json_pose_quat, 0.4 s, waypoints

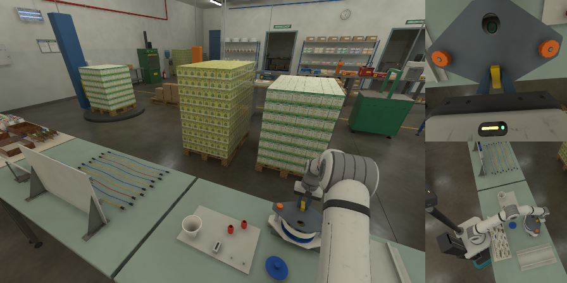R 687 -169 154, 0 0 -100, 30 96 0, 26. Base. Camera 14 164 838, 87 14 -48, 15 -99 0
{"arm": {"position": [0.687, -0.169, 0.154], "rotation": [0.000, -0.150, -0.989, 0.002], "gripper": 0.026}, "base": [0.000, 0.000, 0.000]}

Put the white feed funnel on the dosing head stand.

{"arm": {"position": [0.687, -0.168, 0.165], "rotation": [-0.001, -0.149, -0.989, 0.002]}, "base": [0.000, 0.000, -0.001]}
